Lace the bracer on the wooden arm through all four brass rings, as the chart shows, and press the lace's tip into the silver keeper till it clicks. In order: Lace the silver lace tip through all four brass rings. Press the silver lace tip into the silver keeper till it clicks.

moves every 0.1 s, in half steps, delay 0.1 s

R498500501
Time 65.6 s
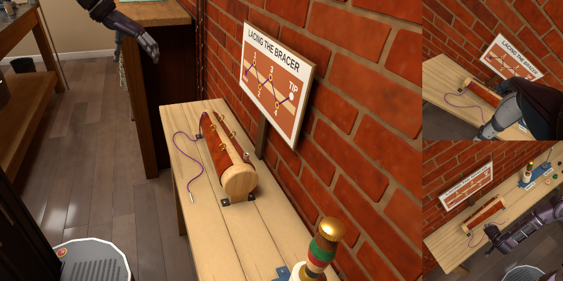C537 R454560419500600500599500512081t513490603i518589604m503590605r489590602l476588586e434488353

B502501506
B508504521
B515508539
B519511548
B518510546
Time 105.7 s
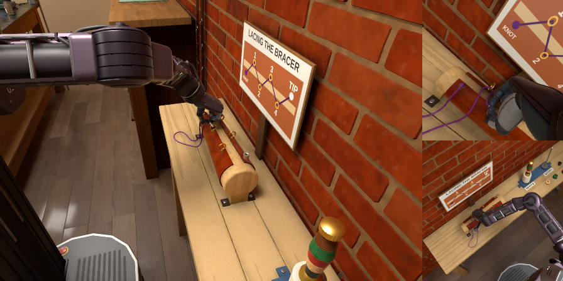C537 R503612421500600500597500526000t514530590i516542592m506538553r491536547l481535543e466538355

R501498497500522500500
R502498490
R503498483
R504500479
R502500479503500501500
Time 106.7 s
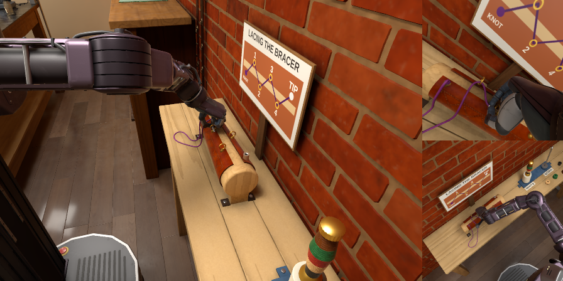C537 R505612415499600505599500514000t514530590i516542592m506538553r491536547l481535543e467539350

hold
Rt501505498i501495497
R496498502t499500500i500499500
R496496502502500499500t500498500i500502500
R496494502t500496500i499504500
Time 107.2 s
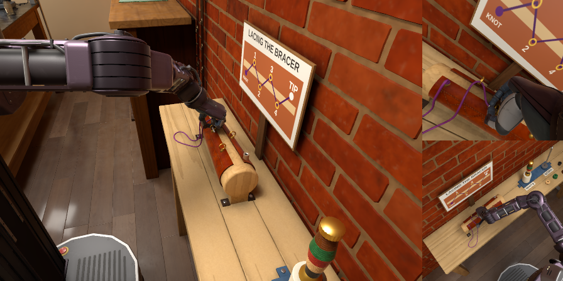C537 R505612415499600506599500514000t514530591i516543592m506538553r491536547l481535543e467539349

R497490499504498494500t500490499i498514499m500500502r500500501l500500501
R495486498505496491500t500490500i498514499m500499505r501497503l501498504
R497484493508494488500t501496500i499510500r500498505l500499503
R500486489509492487500m500500505r500499503l501498505e499494468
R503494483511492486500m500500505r500500502l500500503e499500463
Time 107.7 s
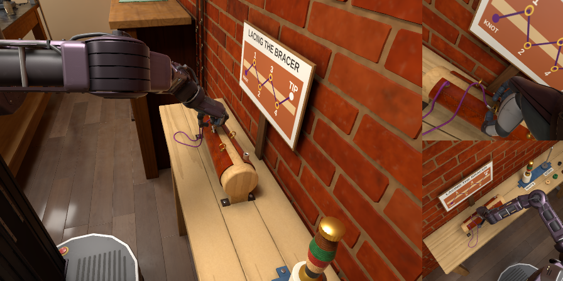C537 R504610415503599510599495516014t514520590i514557591m506537557r492534550l482534546e467539346

R503500481511490486500r500500502
R501508482510490484500m500499503l500500501
R501512487512490483500r500500502l500500501
R499516494512492483500r500500502
R497516499511492486500
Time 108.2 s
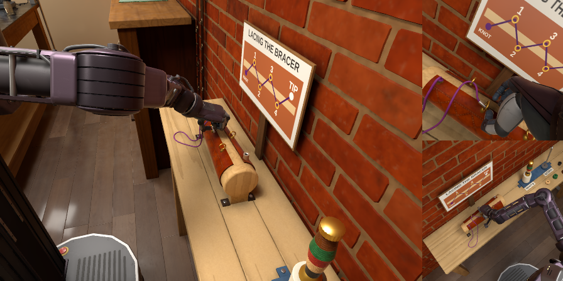C537 R506610411514597519596481523012t515522590i514557592m506537562r491534553l482533549e466541337

Rr500500502l501500501
R498504501503498497500
hold
R498500501l500499500
hold
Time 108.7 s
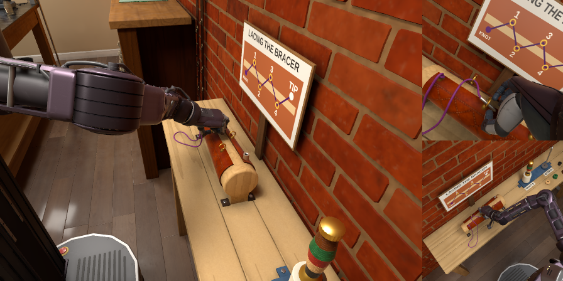C537 R506613410520595525593474525012t515522590i514557592m506536562r492534555l482533550e465546335

hold
Rt500505500i501495500
hold
Rt500504500i501495500
Rt500502500i500495500
Ri500495500
Rt499496500i500495500
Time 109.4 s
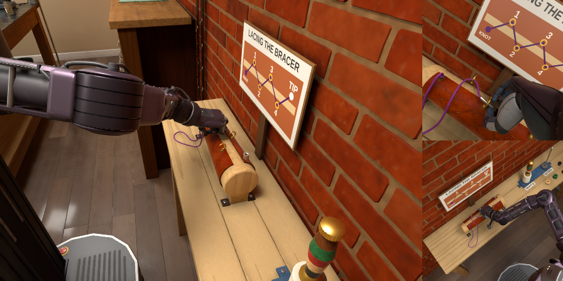C537 R506613410520595525593474525005t515527590i515552592m506536562r492534555l482532550e465546335

Rt500496500i501494500
Ri501495499
Rt500501500i500499499
Rt500505499i500498498m500500499r500500499
Rt500504500i500498500m499500500r500501500
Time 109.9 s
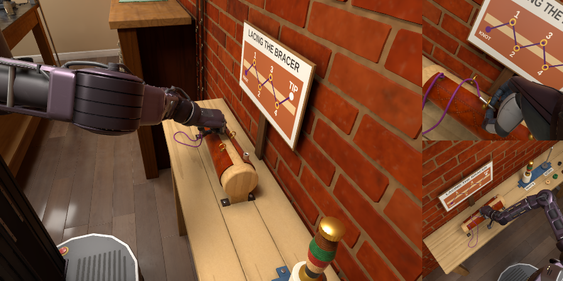C537 R506613410520595525593474525004t515524591i516544591m506536562r492534555l482532550e465546335

Rt500505500r500501500
Rt500505500m500500501
Rt500502499i500499499
Rt501504498i501496497m500500499r500500499l500501499
Rt501506496i502493495m500500497r500500498l501500498
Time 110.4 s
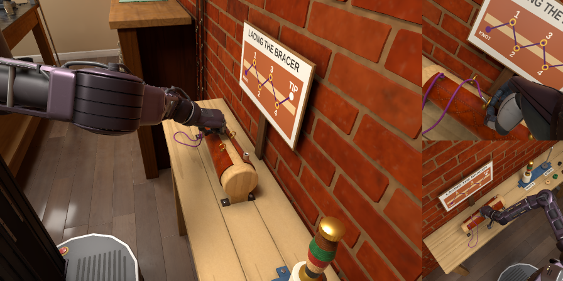C537 R506613410520595525593474525000t514529591i516544592m505536562r492534555l482532550e465546335

R501498497498496501500t501507496i501492495
R507496490494488505500t501508496i502492495m500500497r500500498l501500498
R512496483489476509500m500500497r500500498l501500498
R515498480486468513500r500500498e503452497
R516500482483464516500t501507497m500500497r500500498l500500498
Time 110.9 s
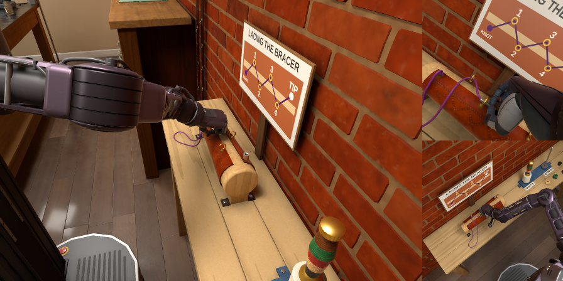C537 R507612409515596523592478532000t514530589i516543591m505536558r492534553l483533547e465543333

R517498490483462516500r500500498l500500498e504444529
R516498497485466516500e503454536
R512500503490472511500m500500498r500500498l500501498e504466542
R509500505491478509500e502460552
R507500506490482507500e500468548
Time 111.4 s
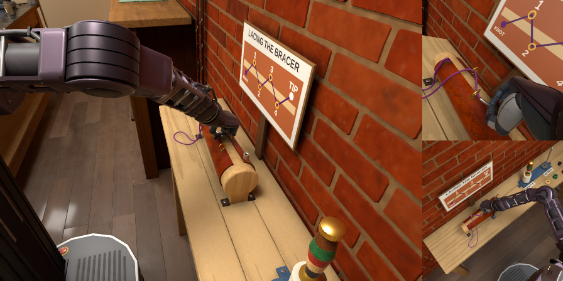C537 R511613405498599513581494558000t514530589i516542591m505536555r492534549l482533545e466532339

R506498508492484506500m500501499r499501499l500501499
Re501498517
R495502504497494503500e501502506
hold
Rr500502500l500501500
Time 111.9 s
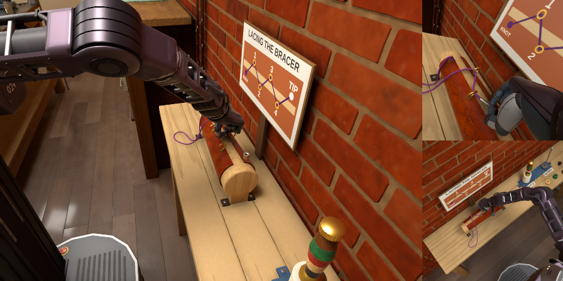C537 R513612406494599508575499567000t514530589i516542591m505537553r491534547l482535543e466527346

hold
Rr500501500
Rt501503499i501496498
R494504505t500499500i500501500r500499500l500499500
Rt500497500i500502500e501510493
Rt500496500i499504500
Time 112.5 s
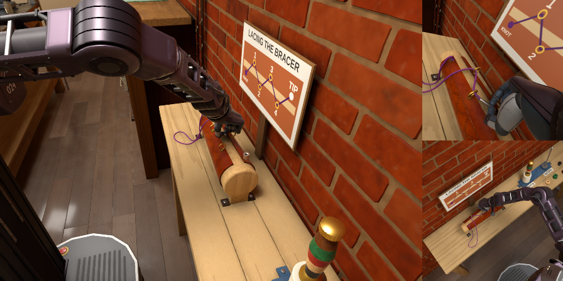C537 R513612406494599508574500567000t514529590i516543591m505537553r492535547l482535543e466527346

R490504507497502499500t500493501i499511500m500499503r500499502l501499502e500502500
R483504512493502494500t500497500i499510500m500500505r500499506l501498503e498486521
R476506515488500492500t500499500i499507500m500499506l501499504e497484523
R473508519487498491500t500501500m500500505r500499505e499494518
R481506515490500493500m500500504r500500505l500500502
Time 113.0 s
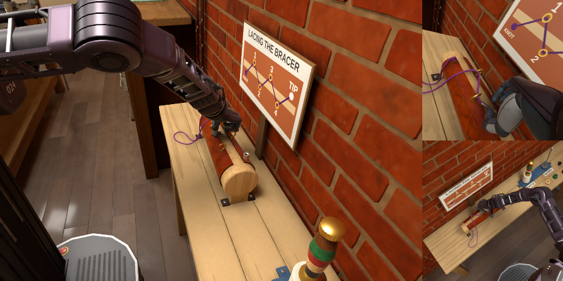C537 R511612407497600504574500567008t514524590i515553591m505537558r492534551l482533546e466526348

R489502509496500495500m500500503r500500503
Rt500500501l500500501
Rl500500501
Rl500500501
Rt500499501l500500501
Rl500500502
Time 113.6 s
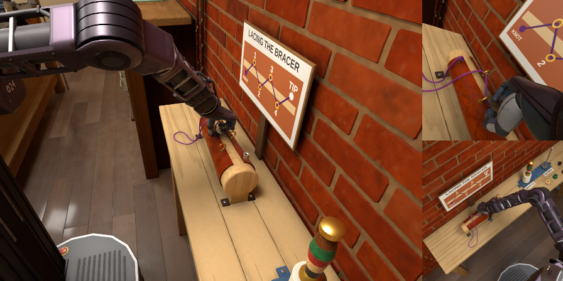C537 R509613409500600500574500567007t514525590i515554591m505536562r492534556l482533549e466526349

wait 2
Rt500504500i500496500
hold
Ri500495500
Ri500495500
Ri501495500
